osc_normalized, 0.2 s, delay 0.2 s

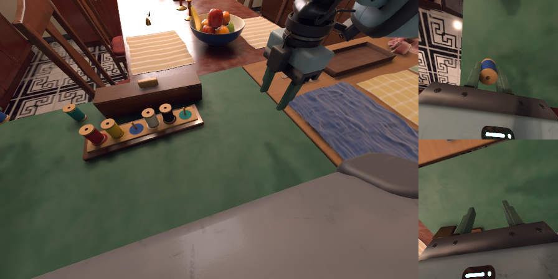R 446 -255 906, 0 1 -100, -100 -8 0, 60. L 636 448 872, 0 1 -100, -100 -9 0, 31. Base. Camera 227 -21 1138, 52 -16 -84, -30 -96 0

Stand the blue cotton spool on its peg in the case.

[0.000, 0.000, 0.000, 0.000, 0.000, 0.000, -0.09, -0.137, -0.157, 0.009, 0.000, 0.000, 0.000, 0.99, 0.000, 0.000, 0.000]
